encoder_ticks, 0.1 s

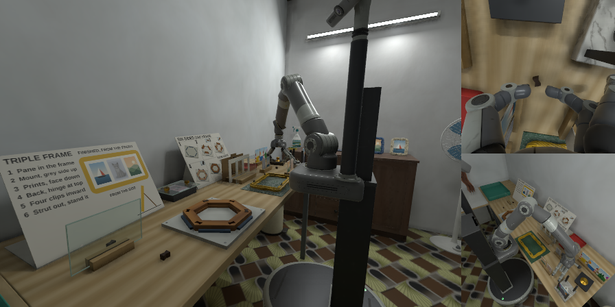R joints 36 33 -23 100 2 57 91, 395 -450 47, 2 -1 -100, -99 -13 -2, 25, tips 0 -25 158, 30 125 157, 0 23 160, -30 125 157. Torso joints 655. Base. Camera -61 1073 361, 48 -86 -16, -87 -49 0
2456,2421,1786,3190,2071,2698,3078,25,0,-25,158,30,125,157,0,23,160,-30,125,157,655,0,0,2048

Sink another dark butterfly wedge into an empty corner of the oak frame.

2456,2428,1787,3185,2070,2706,3078,25,0,-25,158,30,125,157,0,23,160,-30,124,157,655,0,0,2048
